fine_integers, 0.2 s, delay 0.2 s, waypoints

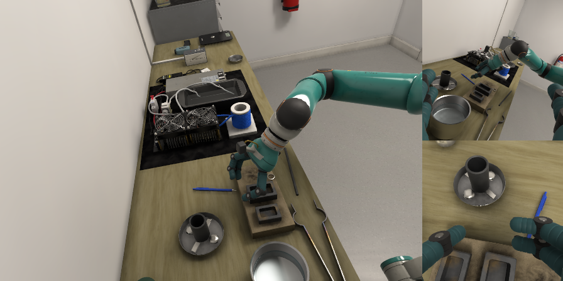R 595 -245 116, 61 12 -78, 24 -97 4, 49, tips 0 -39 139, 12 26 131, -12 28 131. L 431 86 290, 35 -93 -7, -89 -35 28, 126, tips 0 75 145, 12 -74 147, -12 -74 147. Camera 634 176 663, 1 -75 -66, -98 11 -15
59477,-24510,11648,-29008,-3833,-10264,4906,0,-3930,13913,1151,2585,13109,-1152,2787,13131,43074,8573,29040,16063,-8038,12267,12610,0,7515,14544,1152,-7410,14652,-1151,-7410,14652

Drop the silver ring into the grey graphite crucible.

56941,-26105,11648,-29548,-4611,-8444,3489,0,-2920,12902,1152,2135,13016,-1152,2274,13078,43084,8579,29040,16069,-8039,12268,12610,0,7515,14544,1151,-7410,14652,-1151,-7410,14652
